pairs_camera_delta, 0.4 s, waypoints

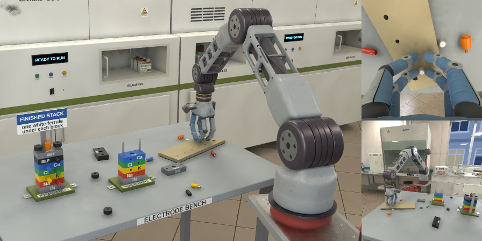R 81 63 1897, -3 94 33, -55 -29 79, 8, tips 18 -13 146, 18 11 147, -18 14 147, -18 -14 147. Base. Camera 699, 3 -95 -32

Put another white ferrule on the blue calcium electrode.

position x=+0 y=+0 z=+0 rotation rx=-0.5 ry=-0.6 rz=+0.3 grip=-8 thumb thumb_x=+0 thumb_y=+8 thumb_z=+0 index index_x=+0 index_y=-6 index_z=+0 middle middle_x=+0 middle_y=-2 middle_z=+0 ring ring_x=+0 ring_y=+2 ring_z=+0 | base forward=+0 left=+0 turn_left=+0.0
